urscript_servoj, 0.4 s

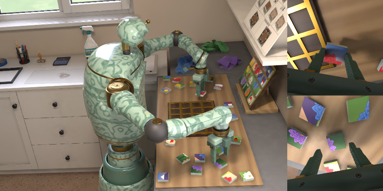R joints 97 57 -94 94 -124 102 -128, 517 -338 64, 0 -1 -100, 73 68 -1, 64. L joints 95 51 -91 118 120 -106 76, 437 209 75, 0 -1 -100, 42 91 -1, 46. Torso joints 291. Base. Camera 433 -1594 1099, -15 85 -50, 99 13 -8
servoj([1.6948, 0.9934, -1.6385, 1.6443, -2.1605, 1.7883, -2.2259]) # right
rq_move(106) # right
servoj([1.6649, 0.8852, -1.5803, 2.0546, 2.0898, -1.8488, 1.3280]) # left
rq_move(149) # left
set_torso([0.291])
set_base([0.000, 0.000, 0.0000])

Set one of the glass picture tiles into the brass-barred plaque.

servoj([1.6919, 0.9925, -1.6387, 1.6424, -2.1602, 1.7857, -2.2255]) # right
servoj([1.5708, 0.7243, -1.4653, 1.9659, 2.1035, -1.9531, 0.7128]) # left
rq_move(155) # left
set_torso([0.292])
set_base([0.000, 0.000, 0.0003])
